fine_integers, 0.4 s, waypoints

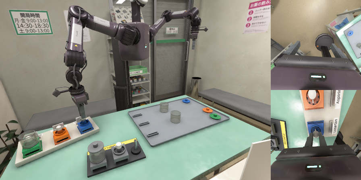R -25 -626 109, 0 0 -100, -86 52 0, 20. L 483 284 376, 0 0 -100, 0 -100 0, 110. Base. Camera 465 -1060 452, -37 86 -35, 93 38 -5
-2529,-62606,10901,-15410,27330,14,1955,48285,28410,37636,-31401,0,24,11000,0,0,0

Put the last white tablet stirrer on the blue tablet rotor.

-2546,-62554,9895,-15408,27335,1,1116,48283,28442,37631,-31401,2,10,11000,1,10,-3
